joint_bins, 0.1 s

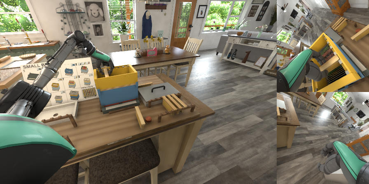R joints 92 98 -52 118 94 -88 22, 366 -405 1270, 0 0 -100, 100 -1 0, 34, tips 15 22 124, 21 72 125, 4 72 125, -13 72 122, -27 74 109. L joints 58 66 -21 66 84 -86 -52, 518 538 1150, 10 13 -99, -79 62 1, 24, tips 15 -27 124, 24 -67 126, 6 -66 125, -10 -41 62, -21 -40 56. Torso joints 341. Base. Head 31 32. Camera 94 47 1417, 70 44 -56, 52 -85 -2

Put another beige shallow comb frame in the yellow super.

128 128 128 128 128 128 128 91 128 128 128 128 128 128 128 128 128 128 128 128 128 128 128 128 128 128 128 128 128 128 67 128 128 128 128 128 128 128 128 128 128 128 128 128 128 130 128 128 128 128 128 128
